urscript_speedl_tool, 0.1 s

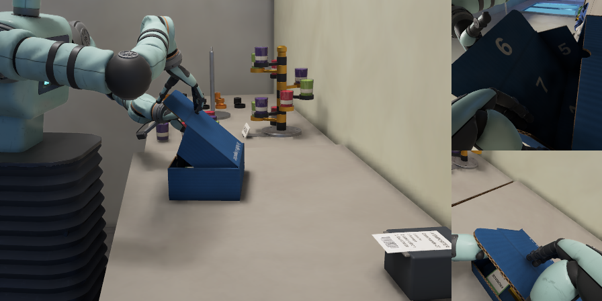R -126 257 1501, -30 93 22, 95 26 18, 81, tips 12 -10 103, 18 89 104, 3 90 105. L -81 347 1586, 78 60 -19, -34 66 68, 37, tips 14 -14 105, 17 -63 106, 3 -64 105. Base. Camera 464, 0 25 97, 100 2 0

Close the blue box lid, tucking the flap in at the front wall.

speedl(in_tool([0.000, 0.000, 0.000, 0.00, 0.00, 0.00]), a=5) # right
rq_move(0) # right
set_thumb([0.000, 0.000, 0.000]) # right
set_index([0.000, 0.000, 0.000]) # right
set_middle([0.000, 0.000, 0.000]) # right
speedl(in_tool([0.045, 0.027, -0.083, 0.12, 0.66, 0.65]), a=5) # left
rq_move(135) # left
set_thumb([-0.008, -0.023, 0.000]) # left
set_index([0.000, 0.000, 0.000]) # left
set_middle([0.008, 0.003, 0.009]) # left
set_base([0.000, 0.000, 0.00])
